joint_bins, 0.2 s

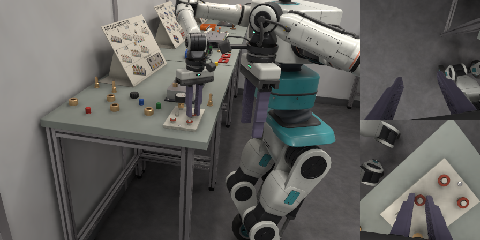R joints 98 10 -105 103 -85 75 -16, 368 14 892, 0 0 -100, 95 30 0, 22. L joints 100 92 -78 126 103 -107 36, 300 400 1029, 0 0 -100, 0 -100 0, 68. Torso joints 363. Base. Camera 595 1098 1390, -15 -89 -43, -99 15 2

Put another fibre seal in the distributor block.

131 130 131 131 131 131 128 35 128 128 128 128 128 128 128 135 128 128 128 128
